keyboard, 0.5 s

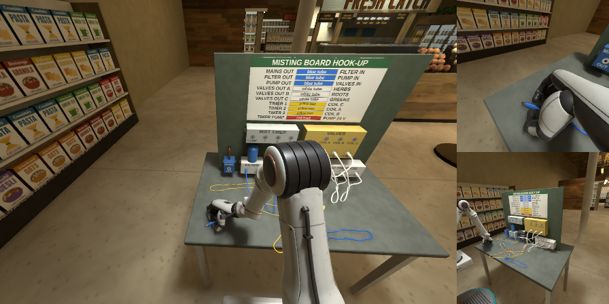R -89 802 465, -42 88 -22, -46 0 89, 11, tips 24 44 155, 25 90 157, 9 62 105, -14 57 94, -30 56 84. Base. Camera 1584, 0 59 81, 100 0 0

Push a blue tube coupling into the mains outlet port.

> f2 w1 x6 thumb 0 5 0 index 1 -5 0
